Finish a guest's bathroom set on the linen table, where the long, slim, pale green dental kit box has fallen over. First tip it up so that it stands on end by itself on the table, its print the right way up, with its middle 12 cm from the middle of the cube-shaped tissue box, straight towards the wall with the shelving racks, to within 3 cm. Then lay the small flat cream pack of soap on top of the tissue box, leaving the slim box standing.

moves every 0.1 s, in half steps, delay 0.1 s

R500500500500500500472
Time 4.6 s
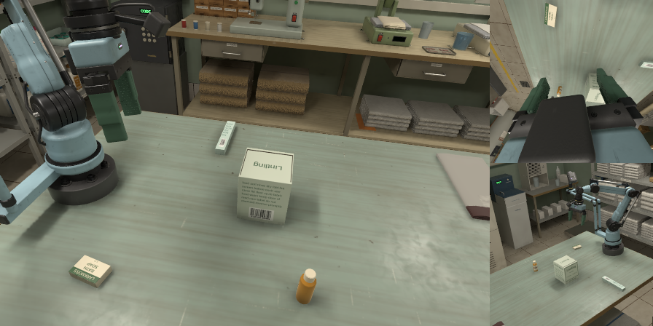C537 R454563355514599490490512599094

R505506513499496503500
R512516536496488505500
R519528562493478508500
R526538585493472513500
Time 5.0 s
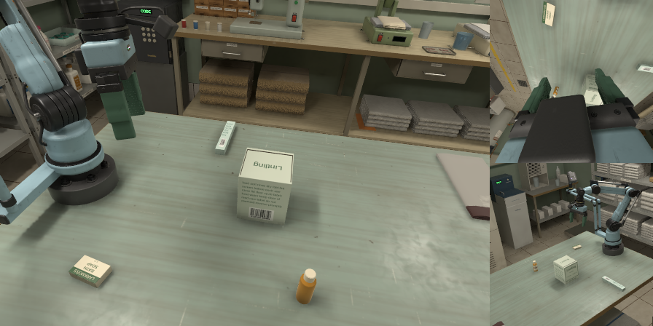C537 R457566362511599488481514597074

R530542597492468515500
R531544599491466514500
R533544598491466514500
R534544600492468515500
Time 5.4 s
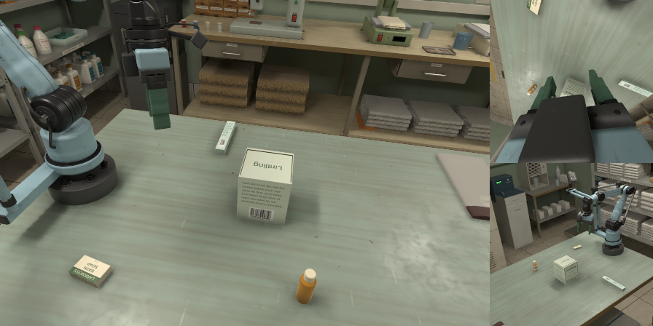C537 R463576382504598483457517589066

R534544600492468515500
R534544600492466515500
R534546600492466515500
R532546601494466514500
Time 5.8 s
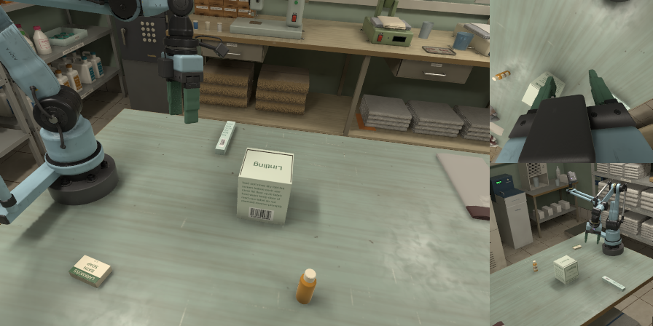C537 R470585402498597476436517575066

R534546600494466514500
R533546598492468515500
R535546597492468515500
R533548598492466515500
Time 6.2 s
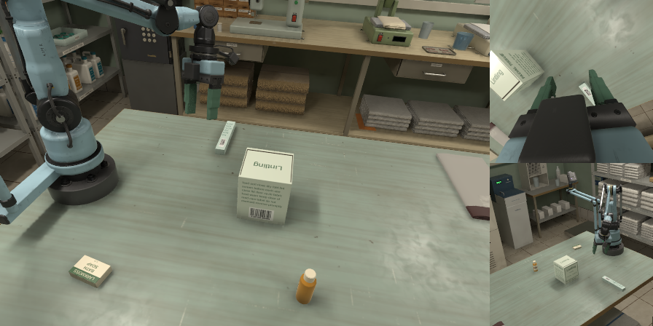C537 R477594423494595469418514556066

R534548600492466515500
R535548597492466515500
R534548595492468515500
R534550595491468514500
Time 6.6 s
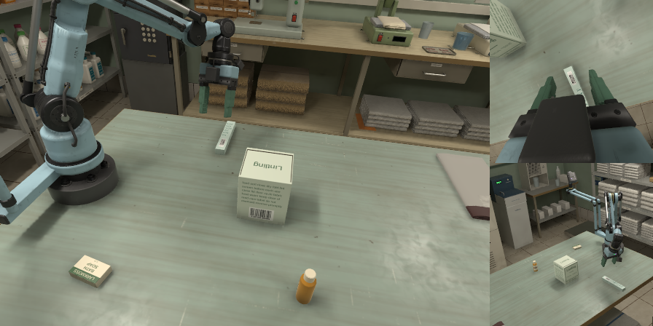C537 R485604443492592461406506533066

R530544584493470513500
R522538565494476510500
R515528542497484506500
R506514520
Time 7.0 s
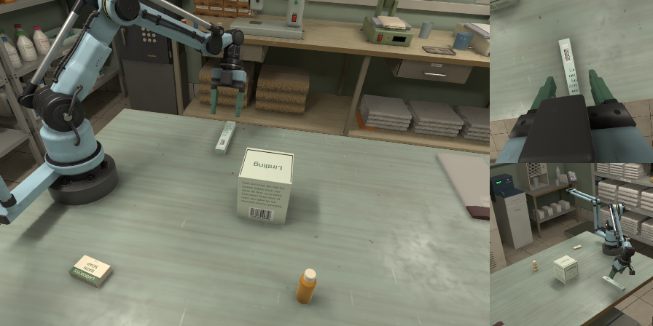C537 R489612457493589455401500516066

hold
hold
hold
hold
R503528505
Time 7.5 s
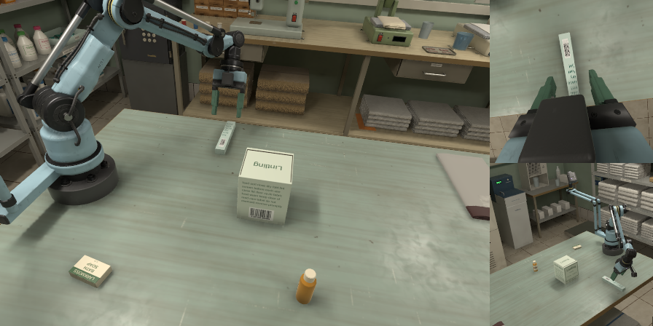C537 R490613458493589455401500516066

R506554512
R508564516
R506556515
R504542512
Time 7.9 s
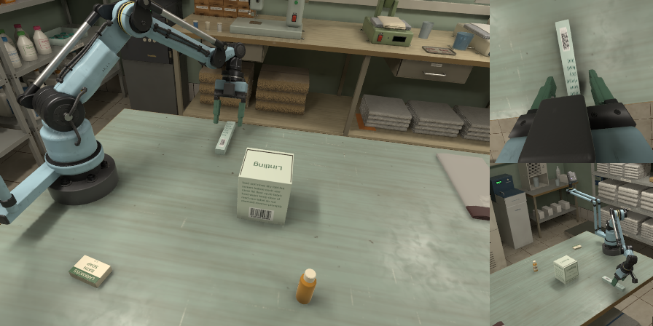C537 R491624461493589455401500516066

R502528508500500500460
R500514504500500500460
R499508503500500500460
hold
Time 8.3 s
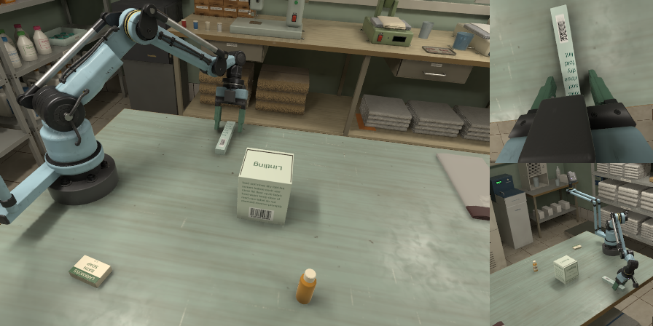C537 R491628462493589455401500516051

R500500500500500500470
hold
hold
hold
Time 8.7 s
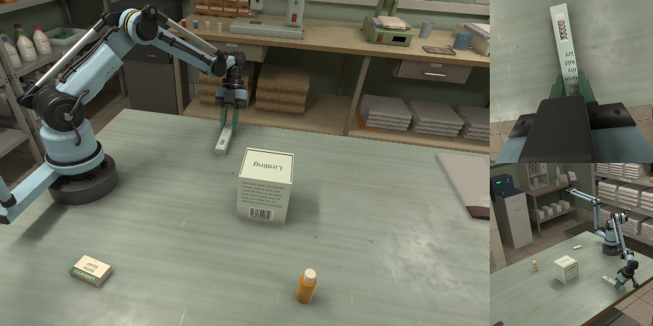C537 R491628462493589455401500516028

hold
hold
hold
R500480496504502498500
R499458489509504495500
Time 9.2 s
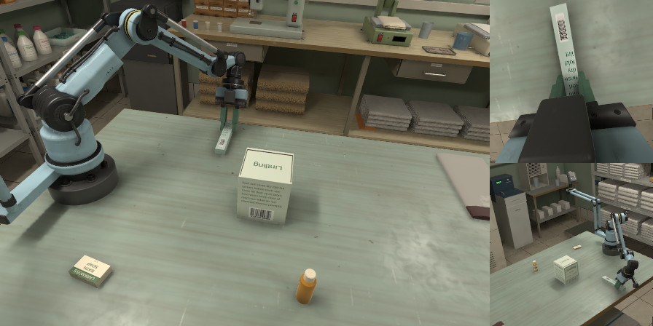C537 R491627461493589455401501516027

R499446480517508489500
R499442471526512484500
R499444464528514481500
R499446460528516481500
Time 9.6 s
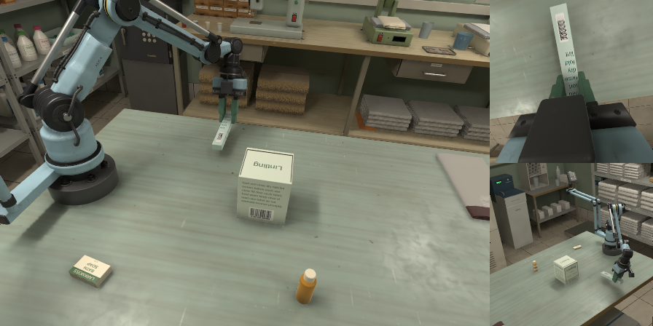C537 R491615456500596471403507524027

R498450458528516481500
R498452454528514481500
R497456452527514482500
R498458449527514482500
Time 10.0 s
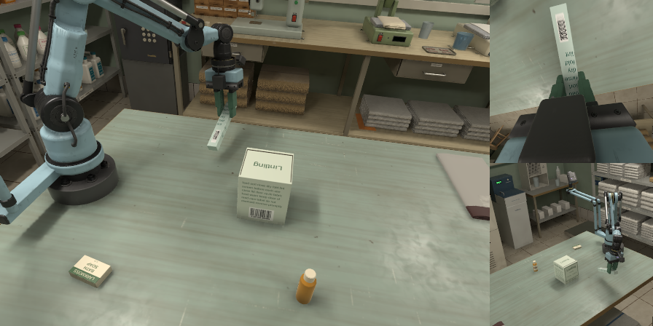C537 R490605447511599490408514537027

R497462447528514481500
R496464445528514481500
R496466441528514481500
R498470440528514481500
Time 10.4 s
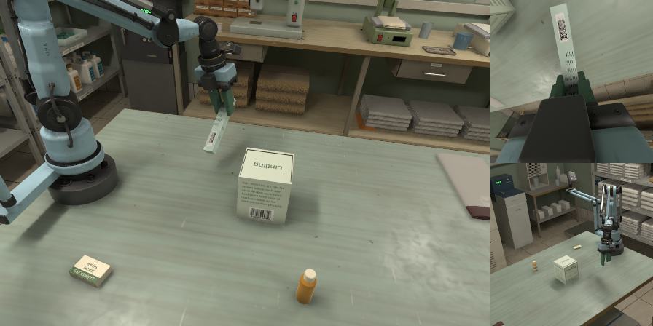C537 R490598435525596509415518550027

R497472438528514481500
R497474438527514482500
R497478438527514482500
R496482437528514481500
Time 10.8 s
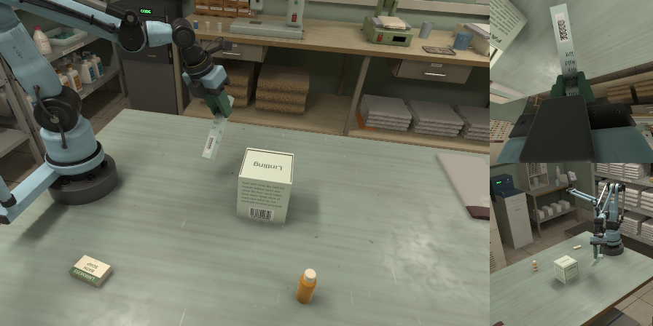C537 R489592422540588525423517562027

R497484434528516481500
R497488434527516482500
R497492434527514482500
R497498434527514482500
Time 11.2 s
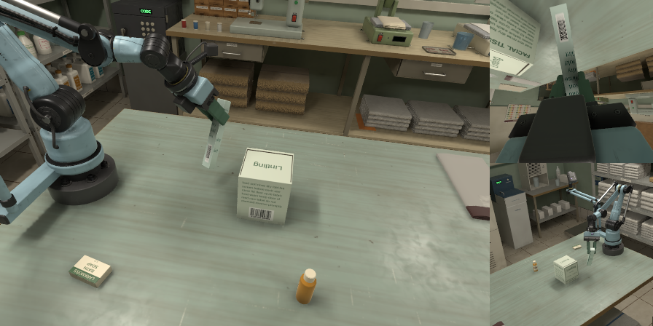C537 R488589408555575537433514573027

R496502432529514483500
R496506432529514483500
R497512434529514483500
R497518438527514482500
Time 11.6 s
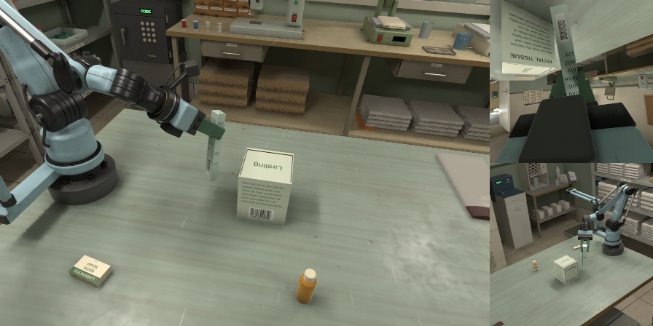C537 R487590394568558545442506581027

R497522450521512484500
R497524463515508490500
R499518480509504495500
R501510493
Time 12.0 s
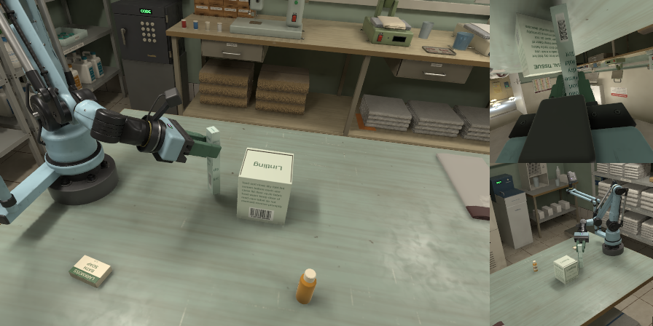C537 R487595386576546546448500585027

hold
hold
hold
R500510500
R500520500
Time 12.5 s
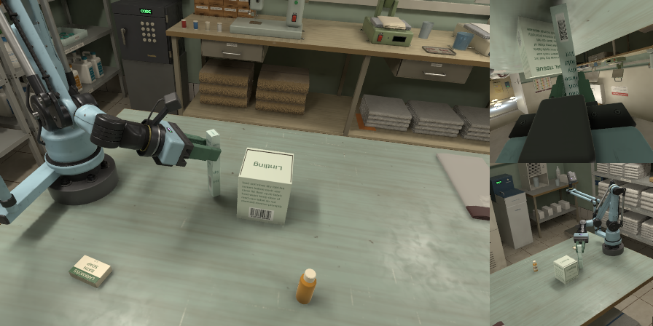C537 R487596386576546546448500585027

R500520500
R500514500
R500510500
R500506500
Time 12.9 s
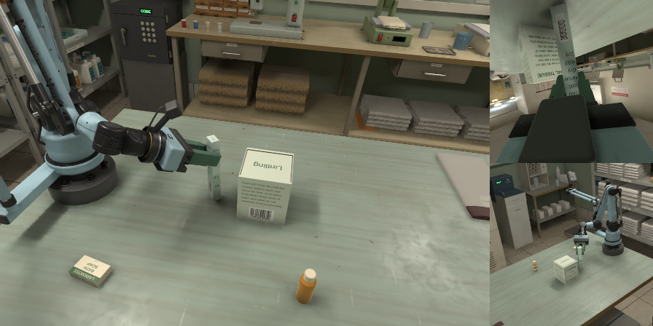C537 R487599386576546546448500585027

hold
hold
R500500500500502500534
hold
hold
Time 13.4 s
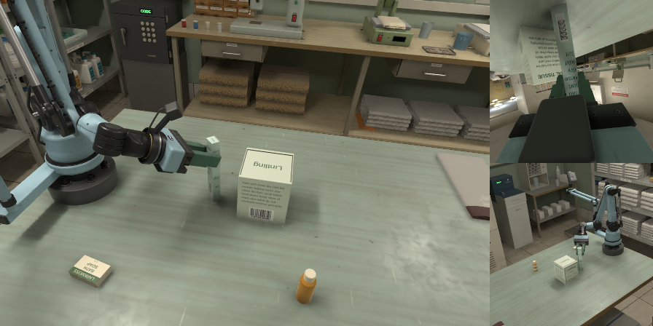C537 R487599386576546546448500586027

hold
hold
hold
hold
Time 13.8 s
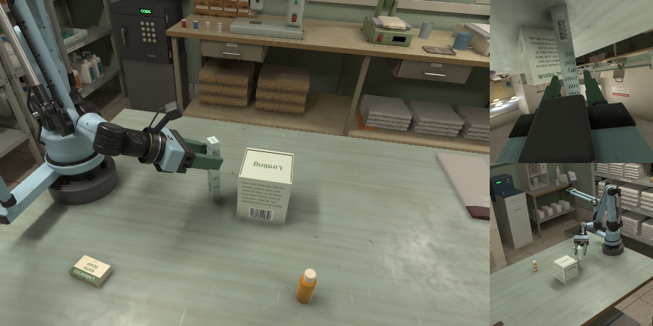C537 R487599386576546546448500586061

hold
hold
hold
R483490489497498504533
R465478475492496506500
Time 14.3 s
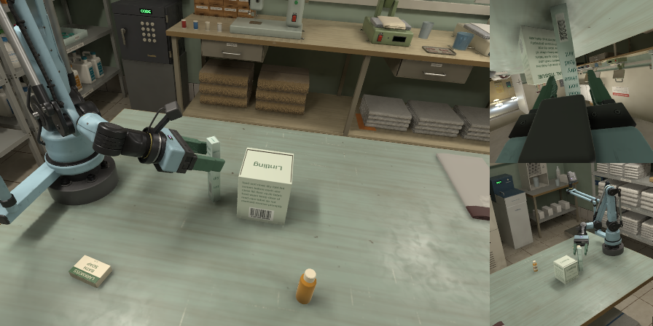C537 R486599385576547546448500585061

R455478469482492514500
R454484468476490519500
R453488466474488523500
R454492463474488523500
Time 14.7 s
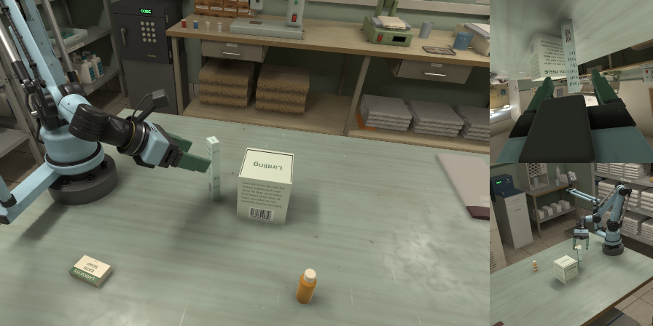C537 R476595378566562542442506581089

R456498462474488523500
R457502461472488524500
R457504461472488524500
R457506461474488523500
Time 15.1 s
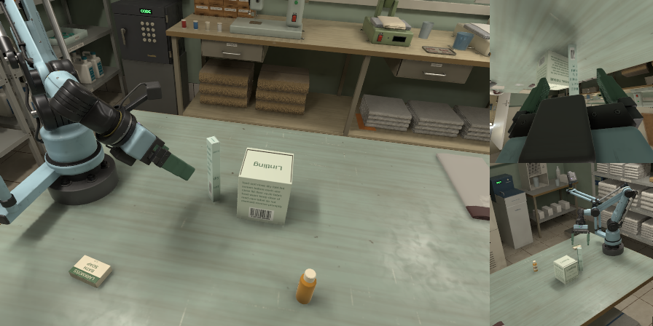C537 R467595371550580534434511574094

R458508459474488523500
R457510457472488524500
R457512457472488524500
R459514456472488524500
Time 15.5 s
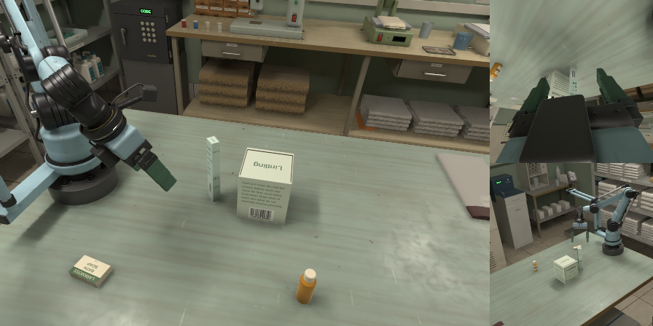C537 R457597362533592520425513565094

R462518457473488521500
R462518457471488522500
R464520456472490524500
R464520456472488524500
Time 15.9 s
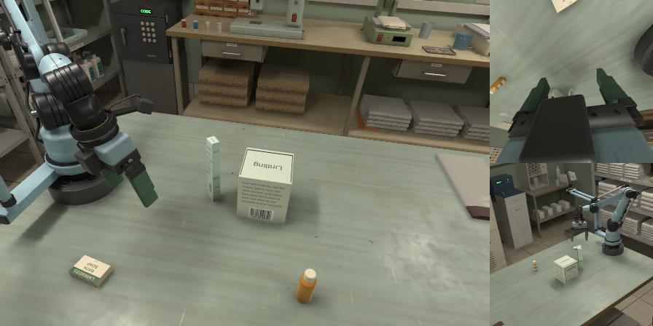C537 R449601353517599503418512556094

R464522456474488523500
R464522458474488523500
R467524458472490524500
R469526458472488524500
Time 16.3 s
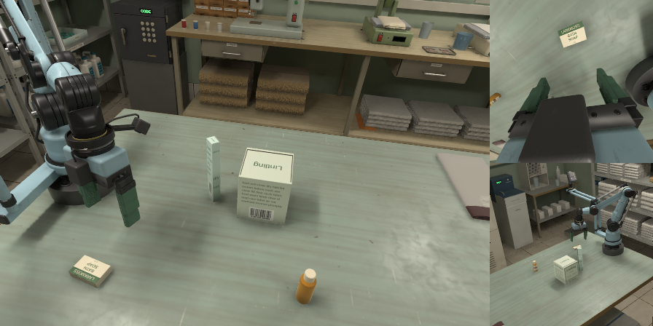C537 R442605344500599485412508547094

R469528458473488521500
R471526461473488521500
R477524469476490519500
R486520478483494515500
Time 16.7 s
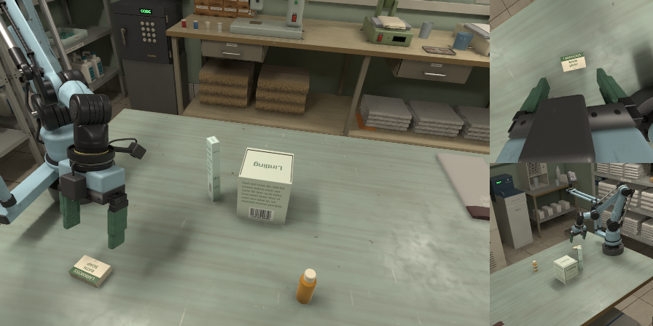C537 R436611336488593466408502538094

R492512488491496509500
hold
R499502498
hold
